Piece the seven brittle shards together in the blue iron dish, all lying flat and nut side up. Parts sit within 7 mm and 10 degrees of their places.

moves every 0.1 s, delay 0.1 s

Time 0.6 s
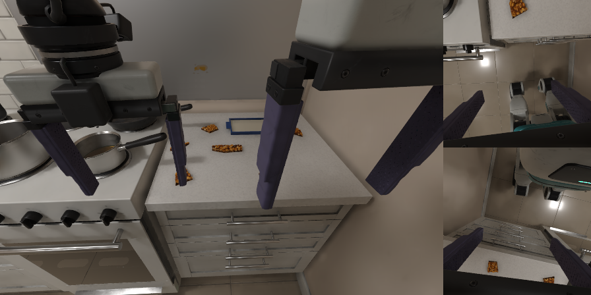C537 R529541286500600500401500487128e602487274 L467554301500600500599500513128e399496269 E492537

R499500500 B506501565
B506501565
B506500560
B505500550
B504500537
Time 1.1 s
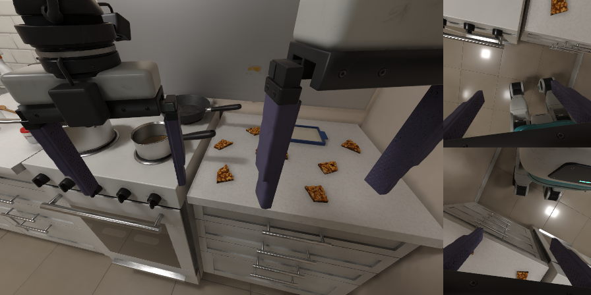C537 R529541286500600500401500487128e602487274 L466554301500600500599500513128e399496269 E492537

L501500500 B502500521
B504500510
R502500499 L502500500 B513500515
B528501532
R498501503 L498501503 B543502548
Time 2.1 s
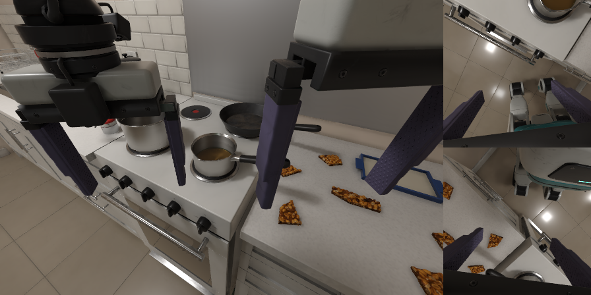C537 R529541286500600500401500487128e602487274 L466555301500600500599500513128e399496268 E492537

L501499498 B512500514
R502499497 L502499498
hold
hold
hold
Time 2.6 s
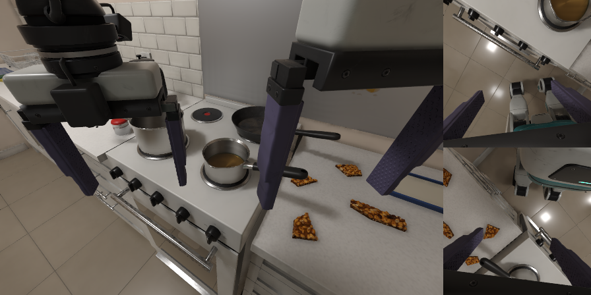C537 R529541286500600500401500487128e602487274 L467554301500600500599500513128e399496269 E492537

hold
R500500500
hold
hold
E493499
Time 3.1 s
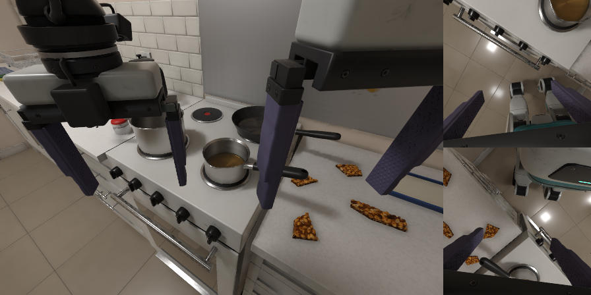C537 R529541286500600500401500487128e602487274 L467555301500600500599500513128e399496269 E492537

E470495
E438489
E411484
E399482
E409484
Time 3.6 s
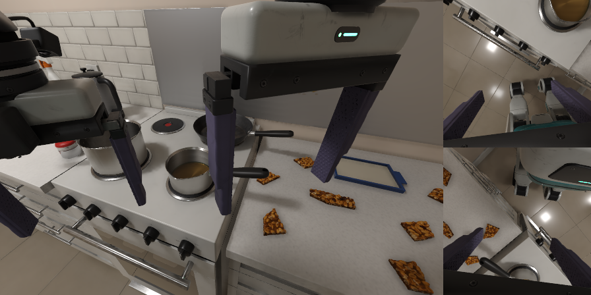C533 R510542292500600500411500455128e582488305 L446556286500600500589500545128e393497234 E473534

E438489
hold
hold
hold
hold
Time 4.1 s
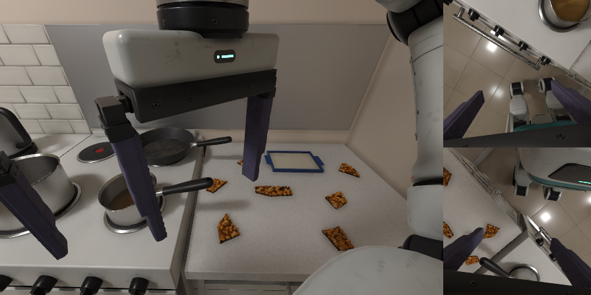C531 R496543292500600500422500437128e565489321 L436556273500600500578500563128e395498210 E461532

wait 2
R505504506500506500460
R510509514500513500460
R517514523500520500460
R521519530500527500500e530518504
R524522534500531500460e532521503
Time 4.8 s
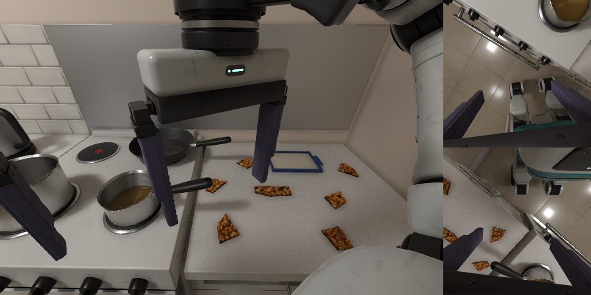C531 R502547300500600500409500458109e575495323 L436556273500600500578500563128e395498210 E461532

R526522536501532500464e532525503
R526523536501533499500e530528503
R526523536500533499500e527529501
R526523537500533499500e526529500
R525522537501533500500e523533501
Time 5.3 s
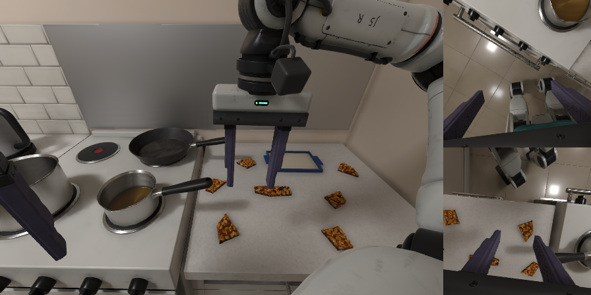C531 R516560320500600499402500519062e591511324 L436556273500600500578500563128e395498210 E461532

R526523536501532500500e519535500
R526523537501533499500
R526522537501533499500
R526522537501533499500
R526523537501533499500
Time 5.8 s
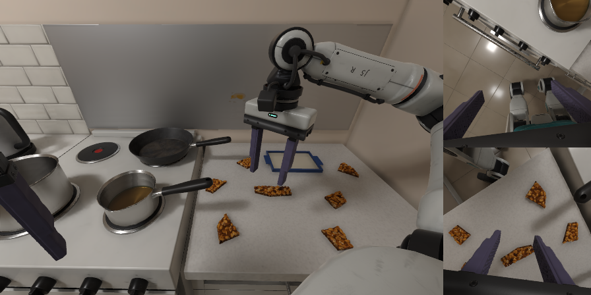C531 R531573340500600499433501574062e601529322 L436556273500600500578500563128e395498210 E461532

R525524536501532499500
R524527535501531499500
R522531532501528499500
R516536524501521500500
R510538516502513500500
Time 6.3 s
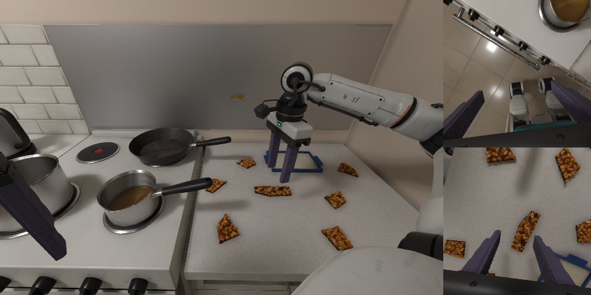C531 R544589358500600499484501599062e606538319 L436556273500600500578500563128e395498210 E461532

R505532509502507500500
R502521504501503500500
R501511501
hold
hold
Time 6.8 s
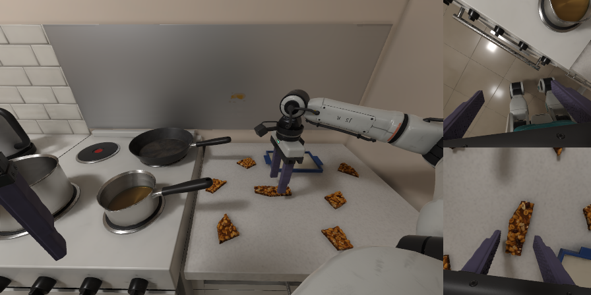C531 R546602361500600500494500600062e607541318 L436556273500600500578500563128e395498210 E461532

hold
R499507500
R499514500
R499516500
R499513500500500500472
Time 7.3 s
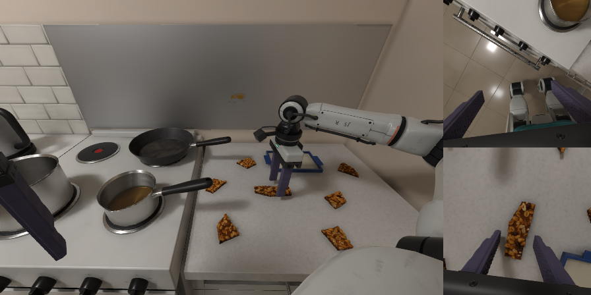C531 R546606361500600500493500600062e607541318 L436556273500600500578500563128e395498210 E461532

R500507500
R500502500
hold
hold
hold
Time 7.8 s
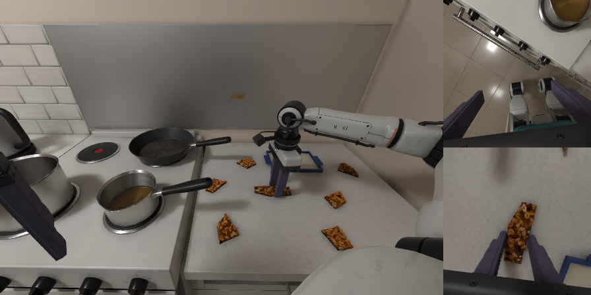C531 R545608361500600500494500600038e607541318 L436556273500600500578500563128e395498210 E461532

R500499500
R500492500
R501484502500502500500
R508480507500508500500
R516480514500516500500
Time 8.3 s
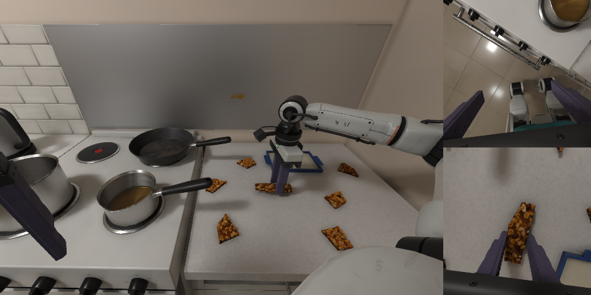C531 R547602362500600500499500600037e607541318 L436556273500600500578500563128e395498210 E461532

R524487520500523500500
R529496525500528500500
R530500526500530500500
R530500526500530499500
R530500526501529499500
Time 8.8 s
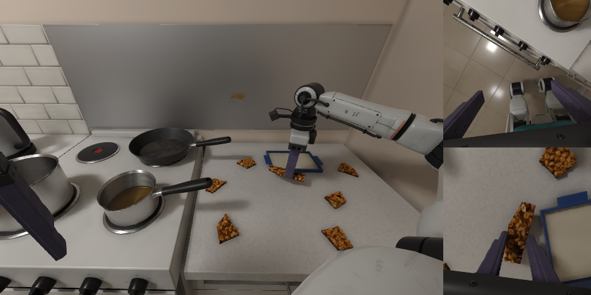C531 R562599375500600499549501587037e608541317 L436556273500600500578500563128e395498210 E461532

R530500527501529499500
R531500527500530500500
R530500526501530500500
R530500526501529499500
R530500526501529499500
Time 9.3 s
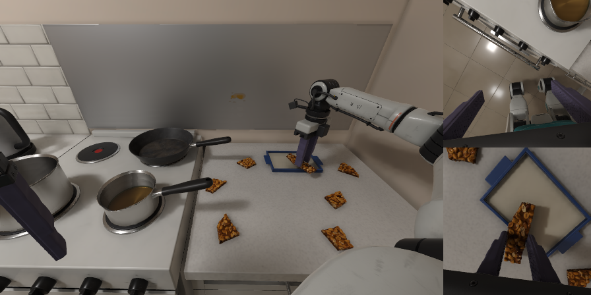C531 R579599390499600499589501546037e605539320 L436556273500600500578500563128e395498210 E461532

R528501525501527499500
R524503522501524499500
R518505516500518499500
R511506510500511499500
R505504505501505499500
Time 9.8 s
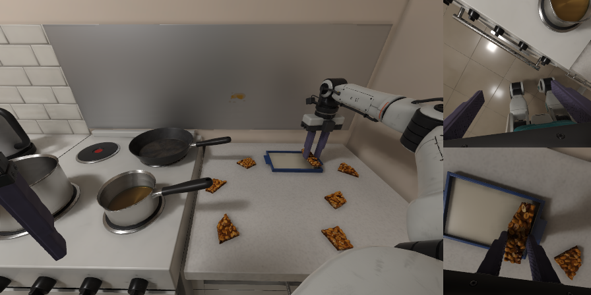C531 R591601400500600499600500508037e598535326 L436556273500600500578500563128e395498210 E461532

hold
hold
R500500500
hold
R500502501
R499505502
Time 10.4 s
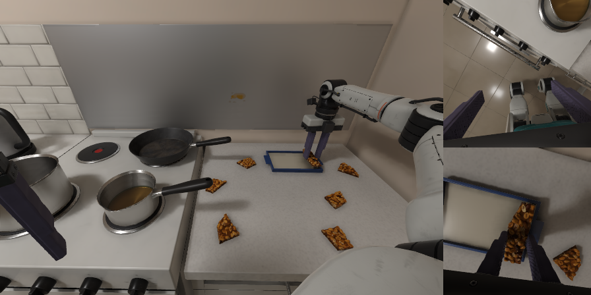C531 R591602401500600500600500507037e598535326 L436556273500600500578500563128e395498210 E461532

R499505501
R500504500500500501500
R500505500
R500505500
R501504500
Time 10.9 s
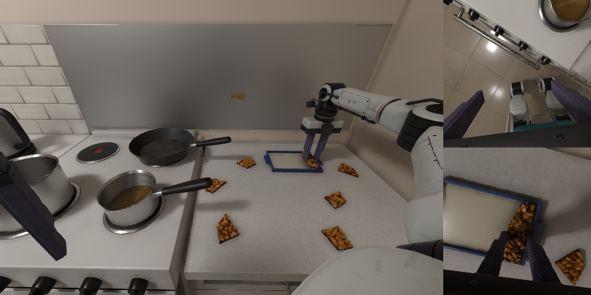C531 R591605401499600500600501507037e598536326 L436556273500600500578500563128e395498210 E461532

R503504499
hold
R501501500500500500511
hold
R500500500
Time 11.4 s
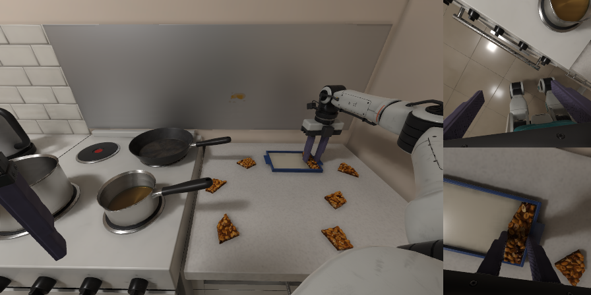C531 R592606401499600500600501507037e598536326 L436556273500600500578500563128e395498210 E461532

hold
R500499500
R500491500
R498483498
R487482488500498500500
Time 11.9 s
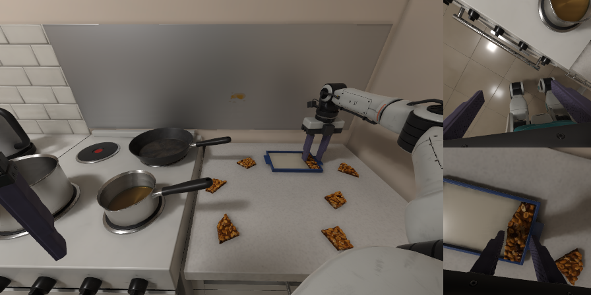C531 R592602400499600500600501507048e599535325 L436556273500600500578500563128e395498210 E461532

R474486478500496500527
R466492471500495500500
R461498467499495500500
R459500465499494500500
R459500465499494500500
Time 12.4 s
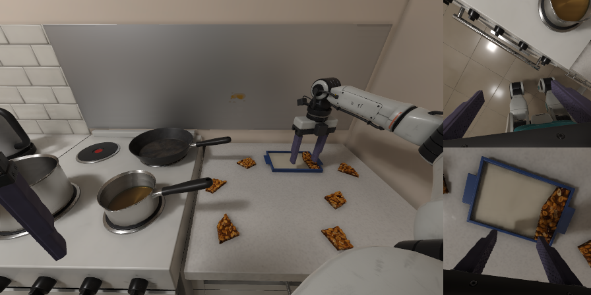C531 R573598385500600501599500516075e607540318 L436556273500600500578500563128e395498210 E461532

R460501465499494501500
R459501464498494501500
R459501464498494501500
R459501465499494501500
R459501465499495500500
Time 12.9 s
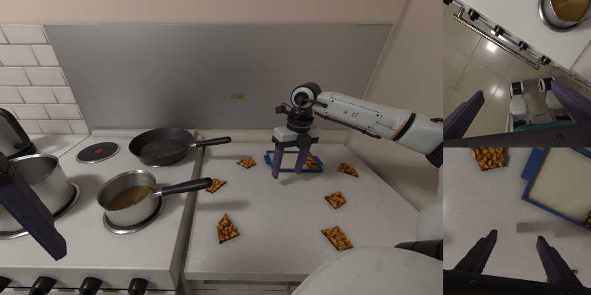C531 R551598366500600501596500528075e608541317 L436556273500600500578500563128e395498210 E461532

R459500465499494500500
R458500465499494501500
R458501465499494501500e484486513
R459501465498494501500e480482516
R459500466499494501500e476479517
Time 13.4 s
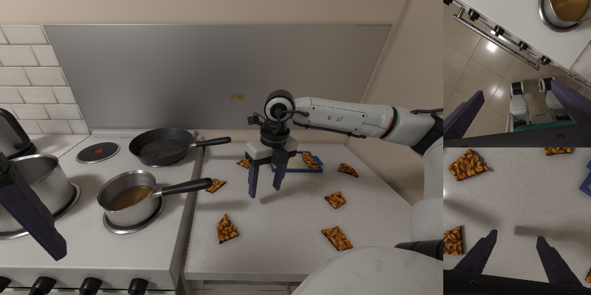C531 R528599347500600501593500538075e600534324 L436556273500600500578500563128e395498210 E461532

R459501465499494501500
R460500465499494501500
R462501467499495500500
R465503470499495500500
R474506478499496501500
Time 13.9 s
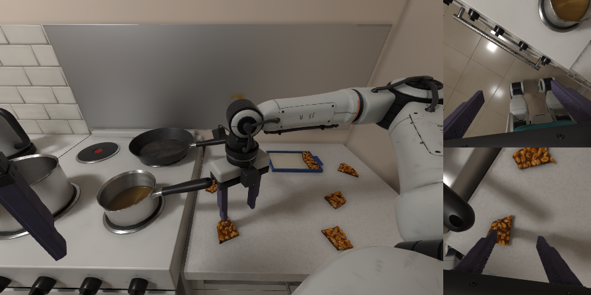C531 R507599329501600501588499548075e581524334 L436556273500600500578500563128e395498211 E461532

R484507487
R492504494
hold
hold
hold
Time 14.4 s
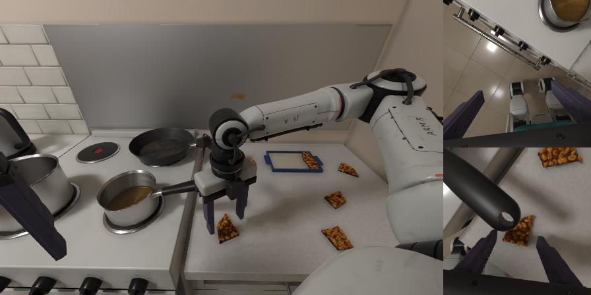C531 R503601325500600500587500549075e576523336 L436556273500600500578500563128e395498210 E461532

R500505500500499500500
R500510500
R500513500
R500513500e499501501
R500511500
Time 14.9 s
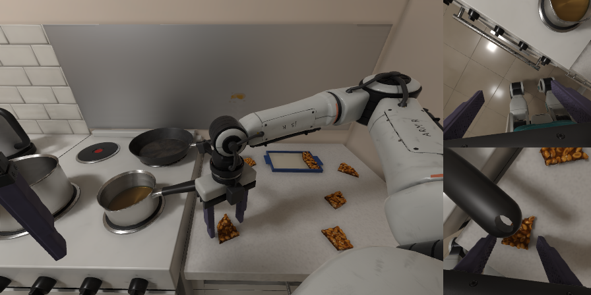C531 R503606325500600500587500550075e576524336 L436556273500600500578500563128e395498210 E461532

R500508500
R500505500
hold
hold
R500500500500500500472
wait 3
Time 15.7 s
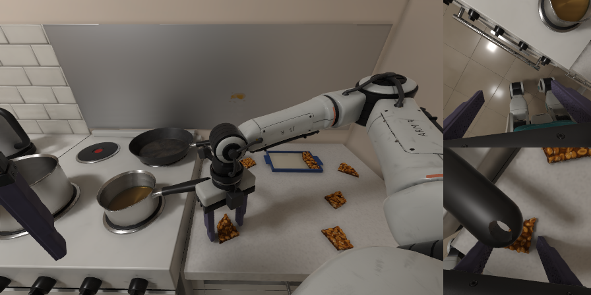C531 R503608325500600500587500550075e575525337 L436556273500600500578500563128e395498210 E461532

hold
hold
R500499500
R500491500
R502483502
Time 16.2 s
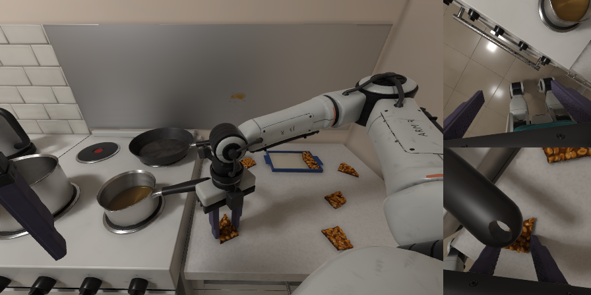C531 R503608325500600500587500550050e575524336 L436556273500600500578500563128e395498210 E461532

R511480511500502500500
R523481521500504500500
R532489529500506500500
R537497534500506500500
R539500536500506500500
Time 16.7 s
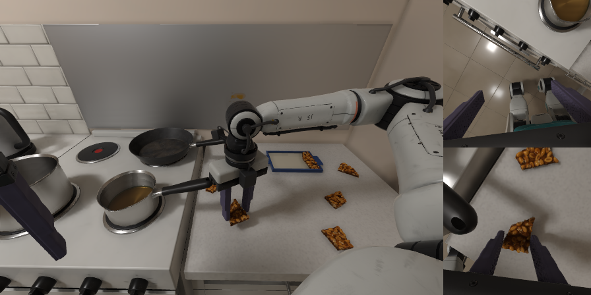C531 R514599335499600500590501544050e591529330 L436556273500600500578500563128e395498210 E461532

R539500536500507499500
R539500536500507499500
R539500536501506499500
R539501537501506499500
R538501536500507499500
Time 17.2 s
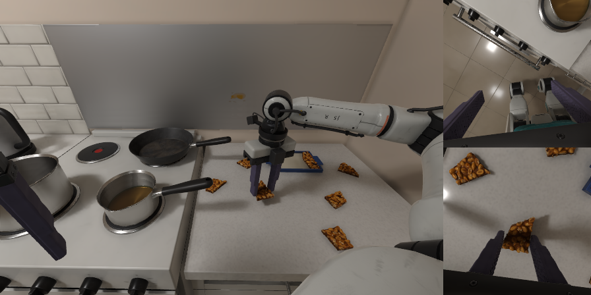C531 R535599355499600500595501532050e604538321 L436556273500600500578500563128e395498210 E461532

R538500536501507499500
R539499537501506499500
R539500536501506499500
R538500536501507500500
R538500537501507500500
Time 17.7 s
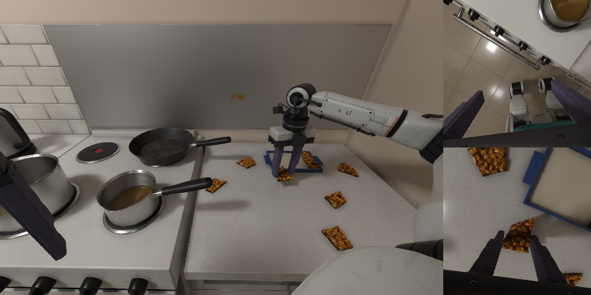C531 R557599375499600499598501520050e606540319 L436556273500600500578500563128e395498210 E461532

R538500537501506499500
R536501535501506499500e490492508
R532502531501505499500e489491509
R523504523501504499500e490492507
R514506515501503499500
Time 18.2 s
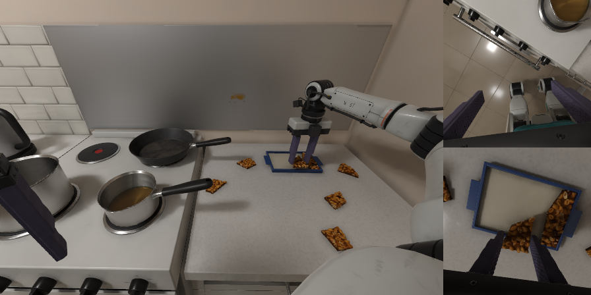C531 R577601393499600499600501509050e601537323 L436557273500600500578500563128e395498210 E461532

R506504509
hold
hold
hold
R500502500501500500500
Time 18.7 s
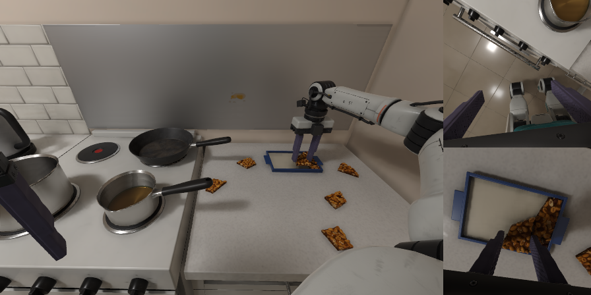C531 R579602396500600499600500507050e600536324 L436556273500600500578500563128e395498210 E461532

R500504500
R500504501
R500504500
R500505500
R500505500
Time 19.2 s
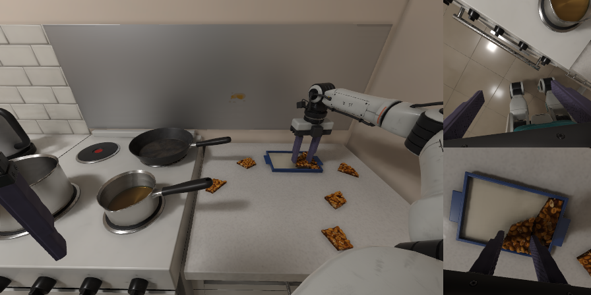C531 R580604396500600500600500507050e601536323 L436556273500600500578500563128e395498210 E461532

R501503499
R502501497
R502500497
R502500498500501500512
hold
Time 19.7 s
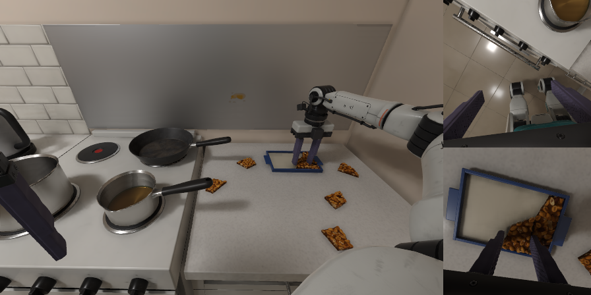C531 R580605395500600500600500507050e602537323 L436556273500600500578500563128e395498210 E461532

R500500500
hold
hold
hold
R500499500
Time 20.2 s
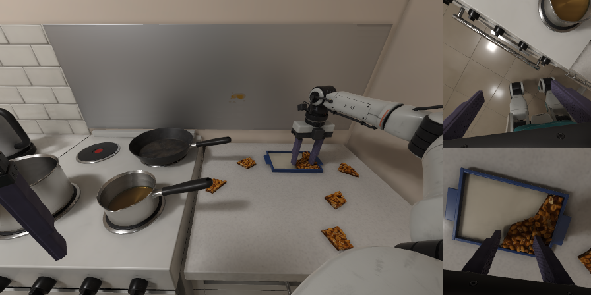C531 R580606395500600500600500506062e602537323 L436556273500600500578500563128e395498210 E461532

R500492500
R502485500
R516484497500503500500
R532487495500506500523
R542493493500507500500
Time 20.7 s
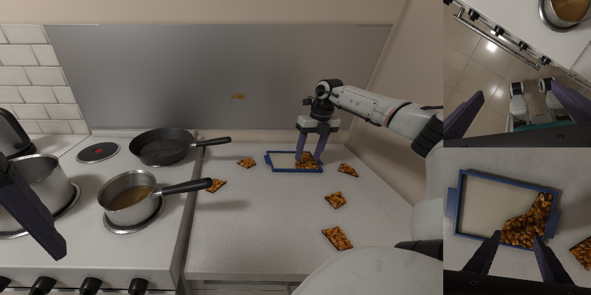C531 R588599394499600501600501502062e604538320 L436556273500600500578500563128e395498210 E461532

R546499492499508500500
R548501492499509500500
R549500492500509499500
R546502493500508499500
R540503494500507499500
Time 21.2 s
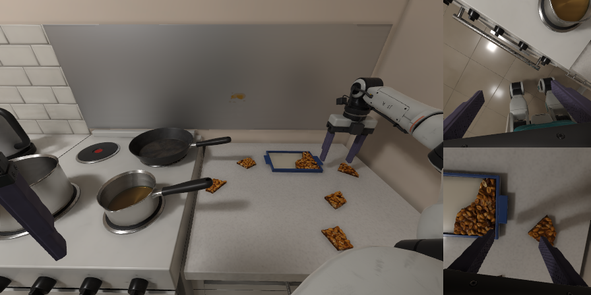C531 R613599389499600500599501486085e609542315 L436556273500600500578500563128e395498210 E461532

R529505496500505499500
R518507497500503499500
R508505499
hold
hold
